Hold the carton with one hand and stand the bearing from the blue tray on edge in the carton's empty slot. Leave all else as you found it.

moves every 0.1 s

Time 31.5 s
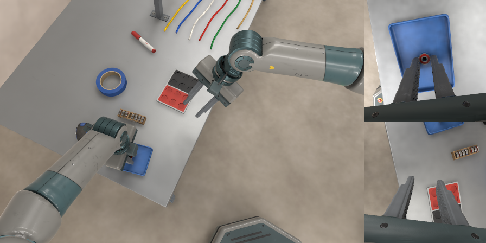C569 R510675326459590490432477570042e619614306 L458710296500600500529500596022e442594226

R492504499498506502500
R484508500497511504500 L501494499
R476512501495515505500 L502487499
R471514501494519507500 L504477498499499497500
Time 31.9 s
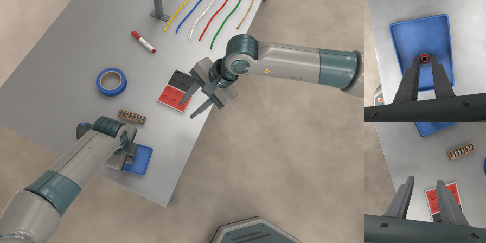C569 R505677326455589491440477577042e617616306 L458708296500600500529500596022e442593226

R469515500494520507500 L508469497498498493500
R469515501494521508500 L513462494497497488500
R468514502494520508500 L517459493497496483500
R468515502494520508500 L520458491497495480500e493499483
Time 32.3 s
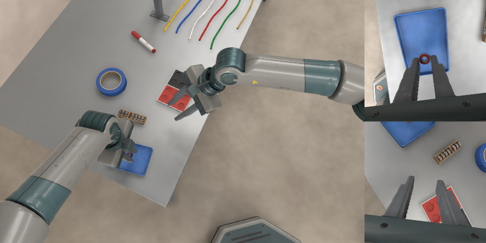C569 R495682327447585495459479589042e612621305 L461699295508600498527499596022e440591221

R469516502494520507500 L521458491497495478500e494499485
R469515501494521507500 L521457491496495478500
R469515502494521508500e476511490 L522456491496495478500
R469515502494521508500e476511488 L522456491496495477500
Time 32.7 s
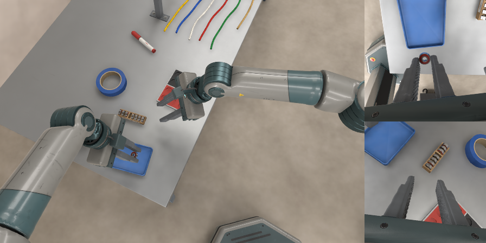C569 R485688328440580503482484597042e606625302 L467686292532595496521498598022e438591214

R469515502494521508500e474512487 L521456491496495477500
R470515502494520508500e473513486 L521456491496495477500
R470516502494520508500 L520456491496494478500
R470514503494520508500 L520455491496494478500
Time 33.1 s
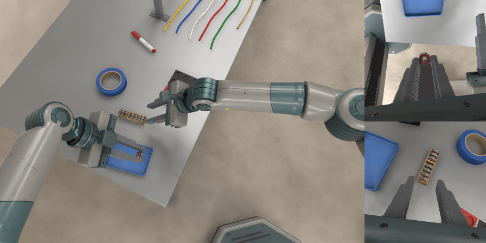C569 R473694329435575512509492599042e598628298 L474670289558581494513498599022e435594209

R472513503494520507500 L519456492497495479500
R477511502495517506500 L516463493497496482500
R483508501497512504500 L512472495498497486500
R491504500498507503500 L508484497
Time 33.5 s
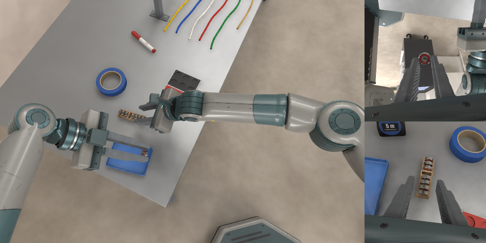C569 R464699331433571521529499596042e589631293 L479657287574567495507500600022e433596206

hold
hold
hold
L501499498500500500500
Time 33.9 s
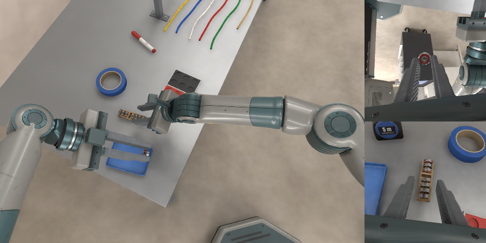C569 R463699331433571522532501595042e588632292 L480656286576565495507500600022e433596205

L501499498
hold
hold
L503499499
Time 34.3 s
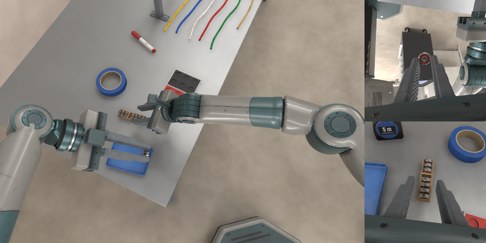C569 R462699331433571522532500595042e588632292 L480656286576564495507500600022e433596205

hold
hold
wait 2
R502504499
R502511499
